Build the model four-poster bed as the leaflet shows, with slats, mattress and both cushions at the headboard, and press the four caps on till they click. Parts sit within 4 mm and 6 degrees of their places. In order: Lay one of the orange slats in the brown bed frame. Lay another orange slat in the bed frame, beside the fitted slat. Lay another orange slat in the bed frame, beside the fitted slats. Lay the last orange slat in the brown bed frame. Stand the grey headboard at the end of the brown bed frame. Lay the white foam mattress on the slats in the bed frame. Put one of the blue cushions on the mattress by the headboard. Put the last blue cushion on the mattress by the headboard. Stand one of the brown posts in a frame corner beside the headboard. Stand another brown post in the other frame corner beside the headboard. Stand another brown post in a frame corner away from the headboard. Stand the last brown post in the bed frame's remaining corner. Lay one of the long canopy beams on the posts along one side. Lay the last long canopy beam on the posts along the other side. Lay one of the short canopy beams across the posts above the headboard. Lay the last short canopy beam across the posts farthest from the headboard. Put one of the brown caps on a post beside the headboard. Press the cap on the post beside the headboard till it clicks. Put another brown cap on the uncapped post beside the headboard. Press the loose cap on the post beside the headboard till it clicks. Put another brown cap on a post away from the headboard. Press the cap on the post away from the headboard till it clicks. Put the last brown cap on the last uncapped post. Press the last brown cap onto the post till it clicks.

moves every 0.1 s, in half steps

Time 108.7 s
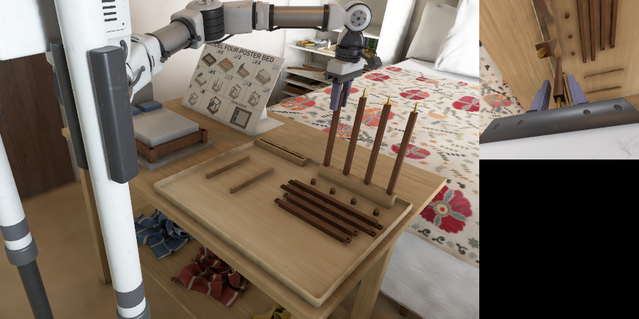C529 R569584482499600500431500428034e479531483

hold
hold
R500500500500500500472
hold
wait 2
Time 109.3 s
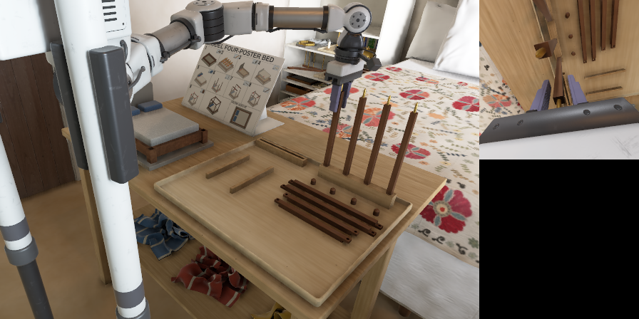C529 R568584482499600500431500428027e478531483

hold
hold
hold
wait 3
R500472500
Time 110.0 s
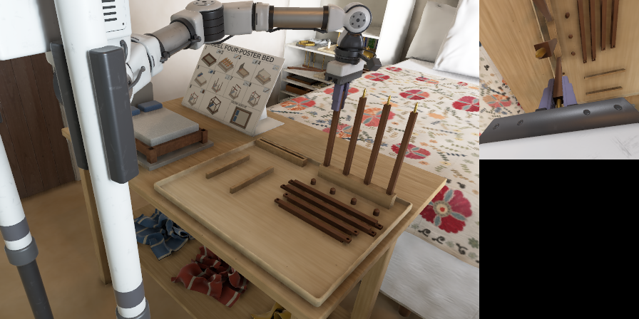C529 R568584482499600500431500428013e478531483

R500438500
R498402500
R490392507
R461412524
